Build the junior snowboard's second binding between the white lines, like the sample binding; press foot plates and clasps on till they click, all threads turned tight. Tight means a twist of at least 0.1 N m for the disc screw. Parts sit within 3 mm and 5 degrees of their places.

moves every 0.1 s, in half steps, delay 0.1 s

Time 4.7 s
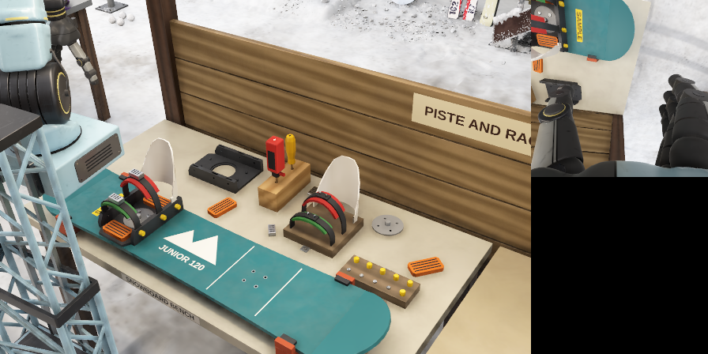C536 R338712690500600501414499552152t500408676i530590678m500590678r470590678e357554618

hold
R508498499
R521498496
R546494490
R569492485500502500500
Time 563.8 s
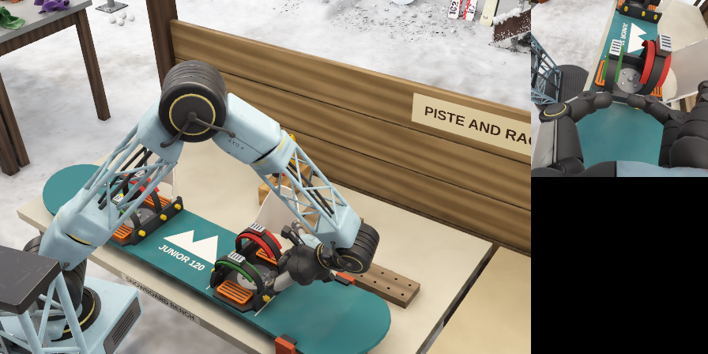C536 R490774526439563548554488583022t500477658i530625657m500522660r470625657e461639494

R501572493500518497500
R498546499
R497528500498504499500
R499514502
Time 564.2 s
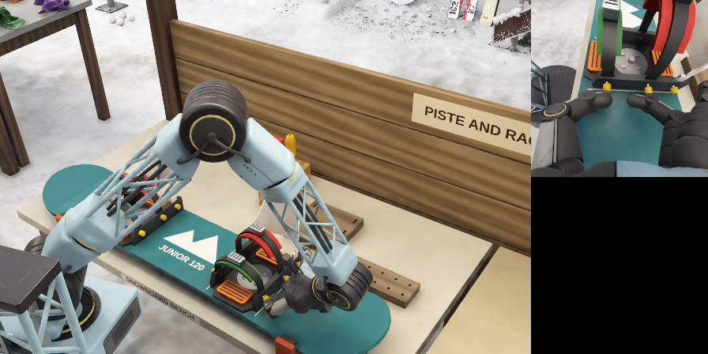C536 R491789524447563557565487575022t500477658i530625657m500522660r470625657e469647490

R497508500
hold
hold
R499500502
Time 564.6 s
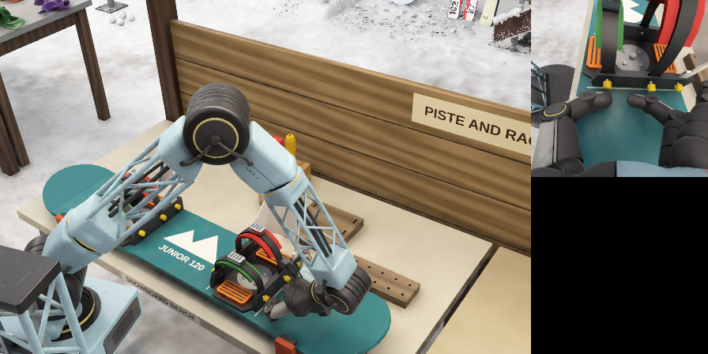C536 R491791524448564557565488575022t500477658i530625657m500522660r470625657e470648490

hold
hold
hold
R499504504
R498510509
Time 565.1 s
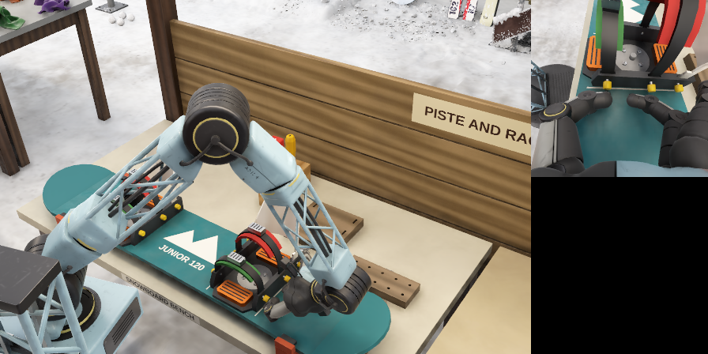C536 R491792524448564556565488575022t500477658i530625657m500522660r470625657e470648491

R496514512
R494514511
R493506509
R494500508
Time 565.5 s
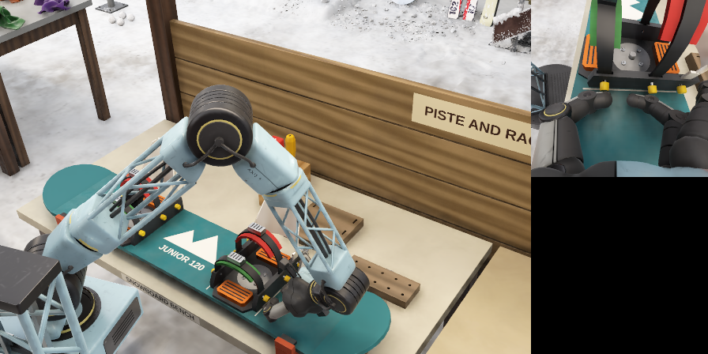C536 R490794526448564556565488575022t500477658i530625657m500522660r470625657e471649491

R494496505
hold
hold
R499500502
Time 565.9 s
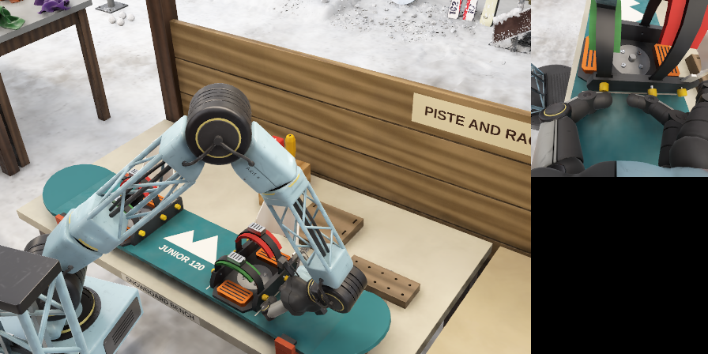C536 R489794527448564556565488575022t500477657i530625657m500522660r470625657e470649492

hold
Rt500499501
hold
R500498500
R504494498
R512486501
R522480507500502500500
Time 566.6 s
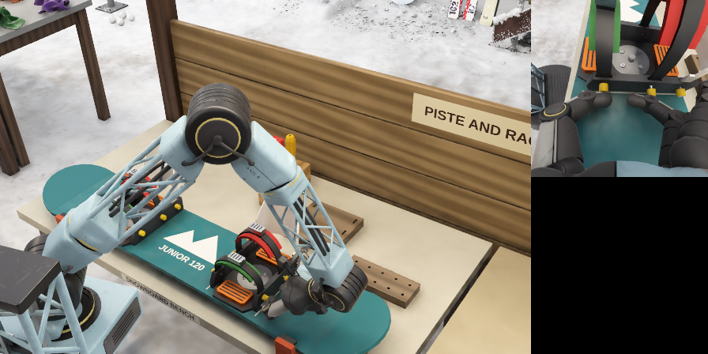C536 R490793527448564556565488575022t500476658i530625657m500522660r470625657e470648492

R536476523500504500500
R547478534500506500500
R554484544500506500500
R552494550501506498500e512516524
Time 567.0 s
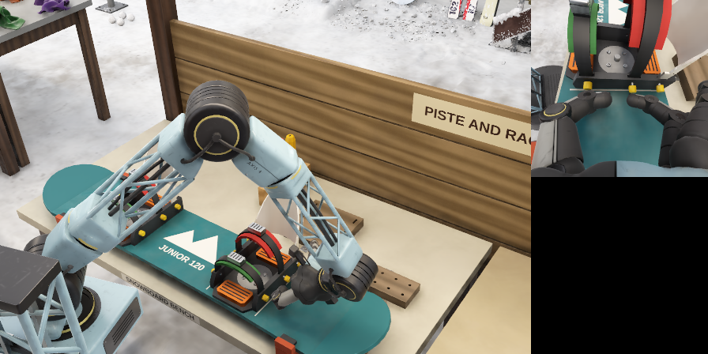C536 R498789532449564558567488573022t500476658i530625657m500522660r470625657e470648493

R543504546501506498500
R530512536500506500500
R517514521
R505514509
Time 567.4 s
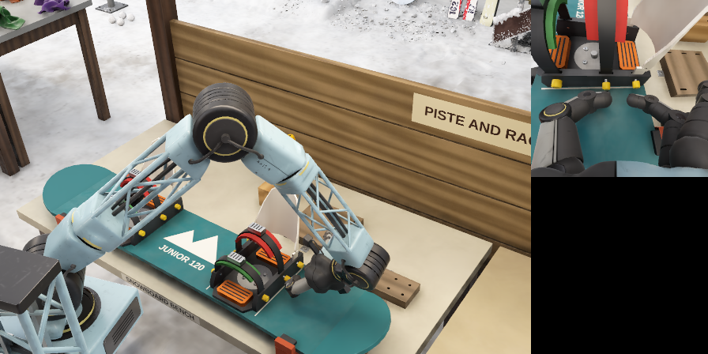C536 R506790541451564559570488571022t500476658i530625657m500522660r470625657e472651497

R500508503
R497504500
hold
hold
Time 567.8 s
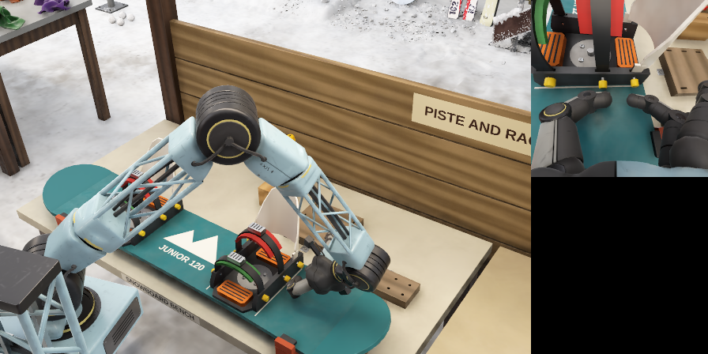C536 R506791541451564560570488570022t500476658i530625657m500522660r470625657e473653498

R500500500
hold
R500502500
R496506502
R494512505
R489516507
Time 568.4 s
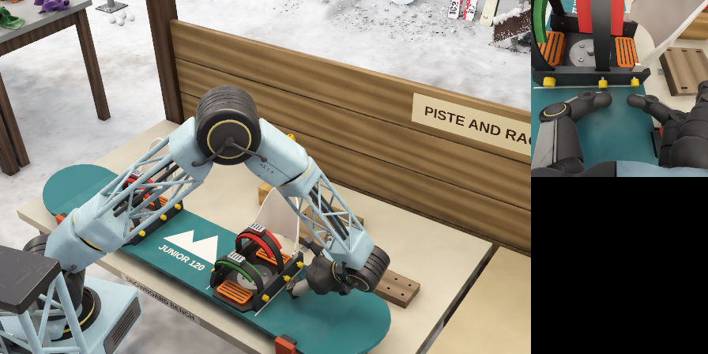C536 R506792541452564560570488570022t500476658i530625657m500522660r470625657e474653498

R489516507
R489510507
R491500505
R494494505
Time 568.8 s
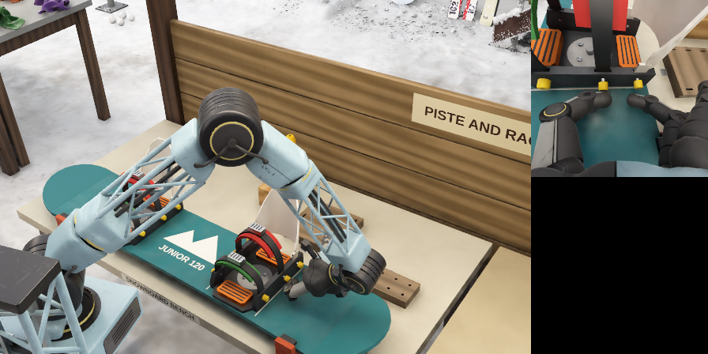C536 R504795543452564560570488570022t500476658i530625657m500522660r470625657e474654498

R495494504
R495498504
hold
hold
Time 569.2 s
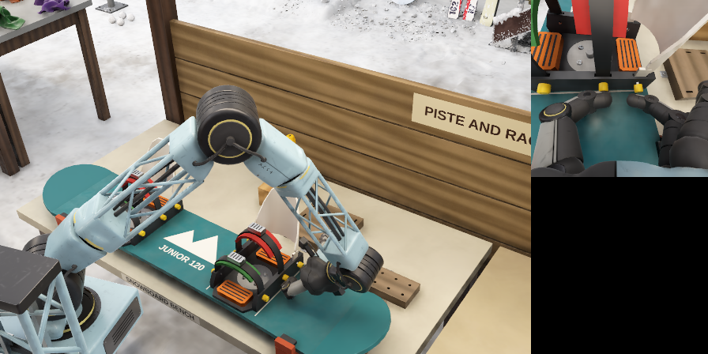C536 R503794544452564560570488570022t500476658i530625657m500522660r470625657e473653499

hold
R498500503t500500499
hold
R496500502
R496500502
Rt500499501
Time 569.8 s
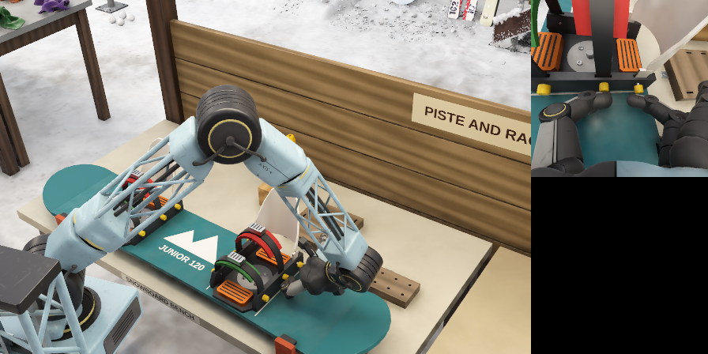C536 R502794544451564560570488570021t500477657i530625657m500522660r470625657e473653499

hold
R499500502t500499502
hold
R500500500
R504496498
R510490497t500498502
R521482506498496503500t500499501
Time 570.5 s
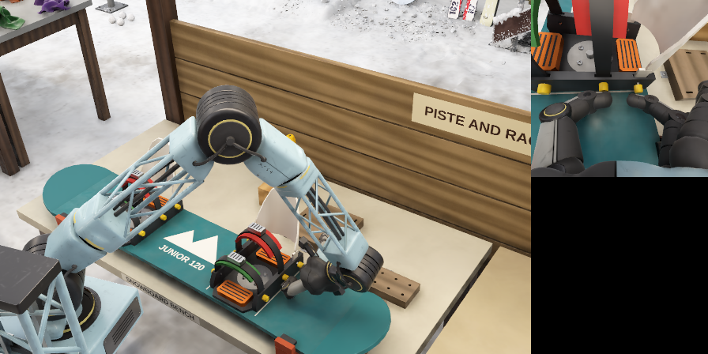C536 R503794544451564560570488570022t500476658i530625657m500522660r470625657e474653499

R531478516494492505500t500500499
R540482531489488507500
R540488536490486510500
R536498538490486510500
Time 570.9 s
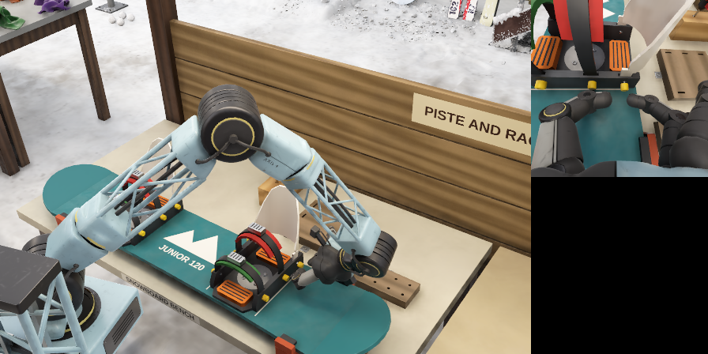C536 R509790547445565553566494575022t500476658i530625657m500522660r470625657e474655502

R530508533491488508500
R514514524
R504514511498498503500
R500510503
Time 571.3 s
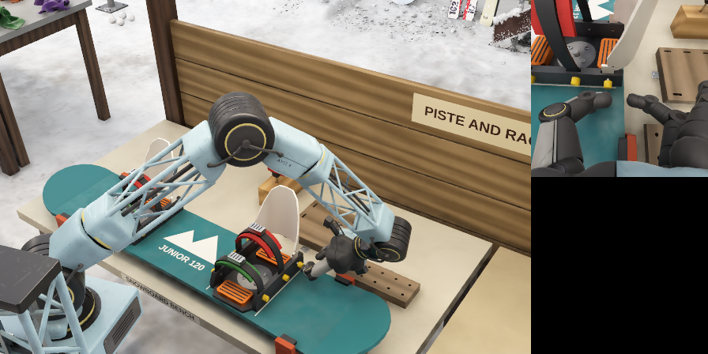C536 R514791553439564546561501580022t500476657i530625657m500522660r470625657e478663509

hold
R499502502
hold
hold
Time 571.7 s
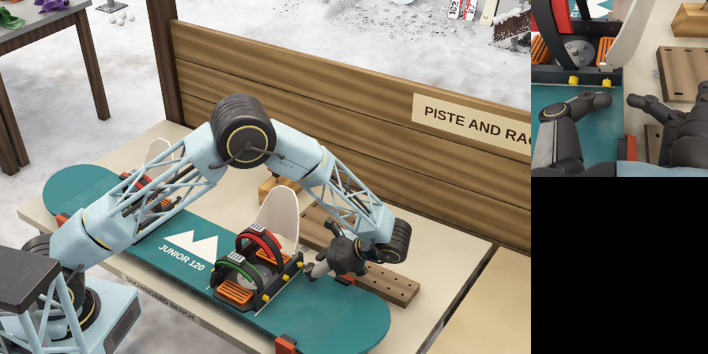C536 R514792553438564546561502579022t500476657i530625657m500522660r470625657e479664510

hold
R496508502
R492514507
R487516510
R487510510
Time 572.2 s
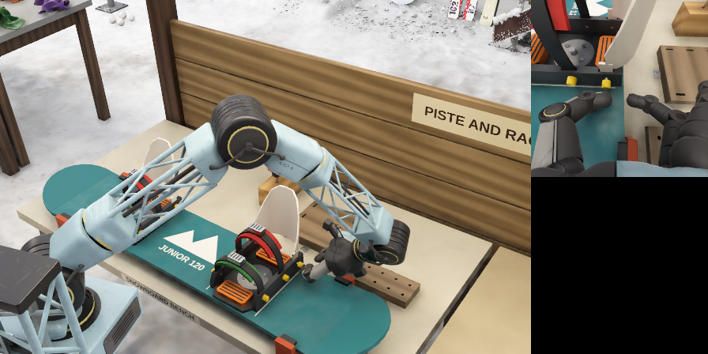C536 R513794554438564546561502579022t500476657i530625657m500522660r470625657e479664510

R488504509
R491498505
R494496505
hold
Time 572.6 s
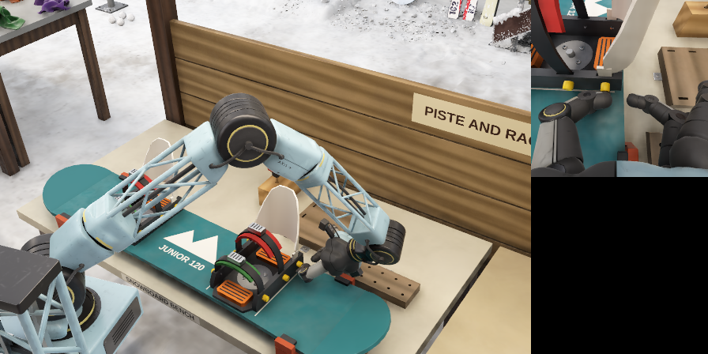C536 R511795556438564546561502579022t500476657i530625657m500522660r470625657e479664511

R498500503t500500501
hold
hold
R499500502
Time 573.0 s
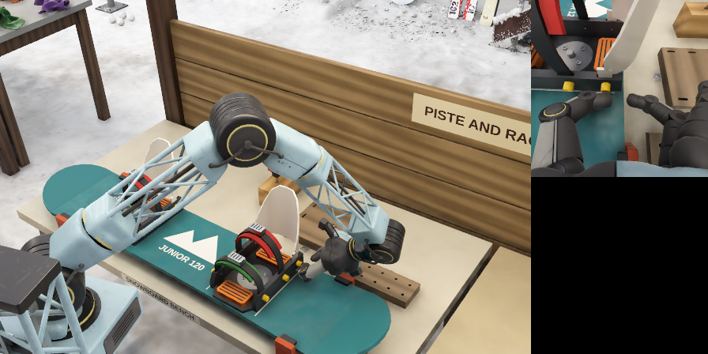C536 R511795556438564546561502579022t500477657i530625657m500522660r470625657e479664511

R500500500
R501498498t500499501
R505492496
R509476492
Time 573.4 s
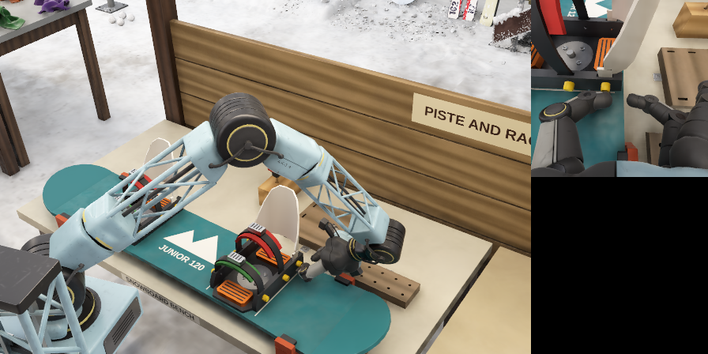C536 R511794556438564546561502579022t500476658i530625657m500522660r470625657e479664511

R510454490t500498500m500502500
R506426492t500495500m500505500e471458498
R501402496t500499500m500502500
R493382499498500499500t500496500m500504500
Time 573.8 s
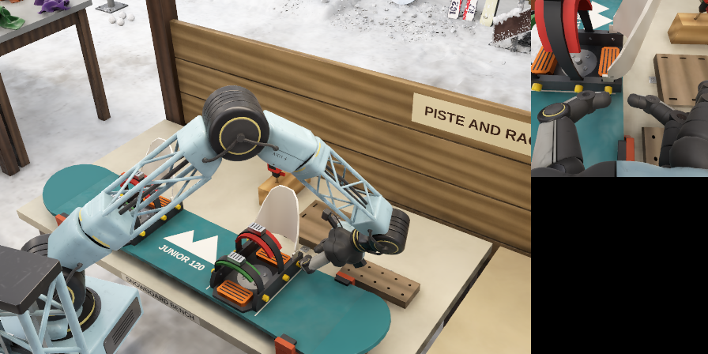C536 R513783554439564546561501579027t500474658i530625657m500524660r470625657e476659510

R486370499t500494500m500506500
R473368499500500497500t500491500m500509500
R457374500498500496500t500489504m500511504
R440388499496500495500t500488509m500511509
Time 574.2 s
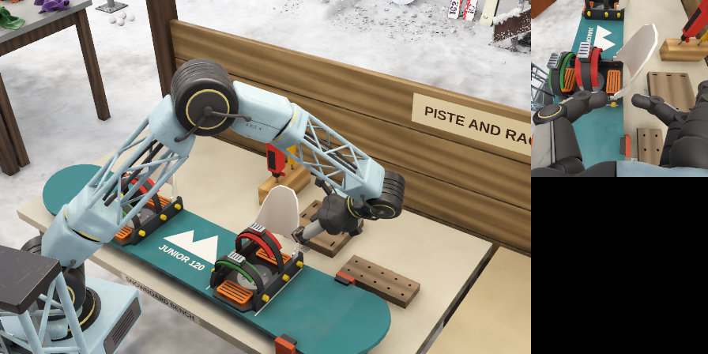C536 R509758554440566546561500579040t500468658i530625657m500531660r470625657e463643508

R423404498495500494500t500488513m500511513
R407426499493500492500t500489514m500509513
R396444500492498491500t500489510m500511509
R396460500492498491500t500489505m500511505
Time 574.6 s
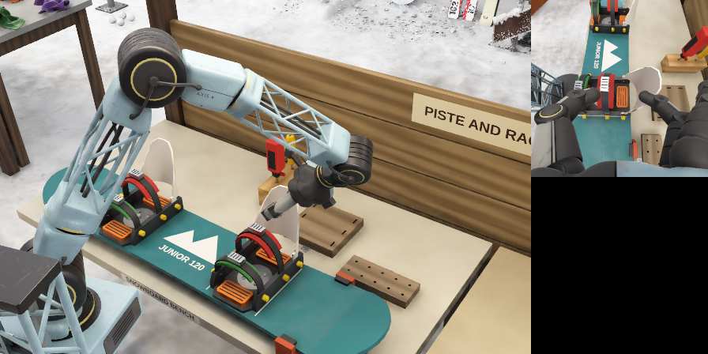C536 R492740554445571544562500578068t500454672i530625657m500545675r470625657e442626504

R404472499493500492500t500489502m500512502
R426484498495500494500t500489500m500512501
R450492499t500487500m500512500
R476496502498498499500
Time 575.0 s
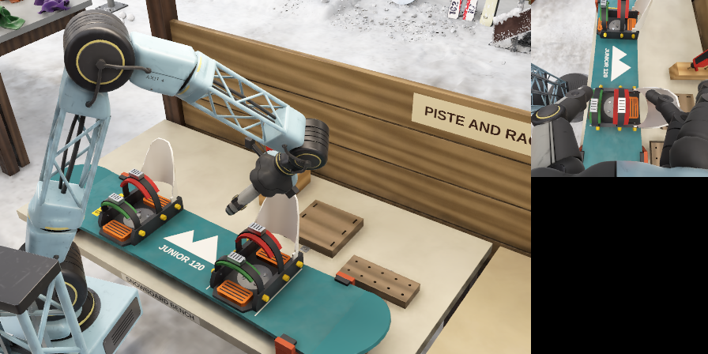C536 R475735553449576541562500578096t500440676i530625657m500559678r470625657e422615501

R493496499
R498496499
hold
hold
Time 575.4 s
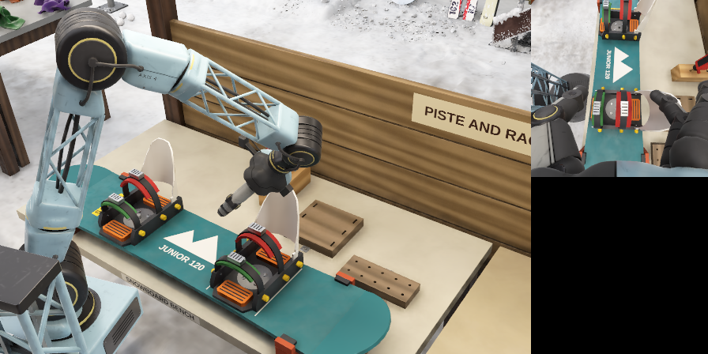C536 R473734553449576540562500579109t500433676i530625657m500565678r470625657e418613500

hold
hold
hold
hold
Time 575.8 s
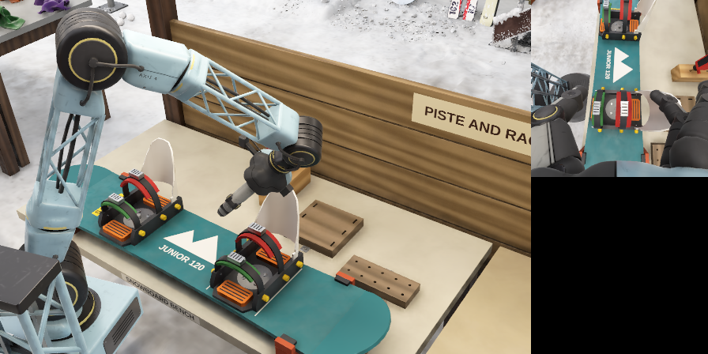C536 R473734553449576540562500579109t500433676i530625657m500565678r470625657e419613500

hold
hold
hold
hold
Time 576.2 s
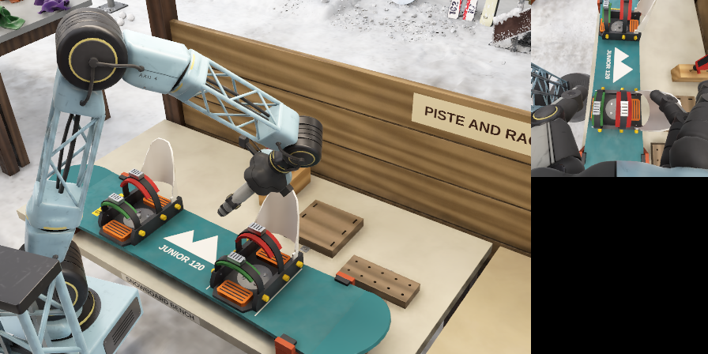C536 R473734553449576540562500579109t500433676i530625657m500565678r470625657e419613500

done
